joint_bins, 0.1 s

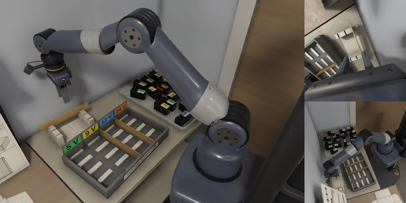R joints -6 56 45 0 80 -61, 663 63 171, -2 0 -100, 92 -39 -1, 40. Torso joints 499. Base. Camera 52 535 705, 35 -71 -62, -89 -46 3

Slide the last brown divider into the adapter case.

128 131 127 129 126 125 92 128 128 128 128
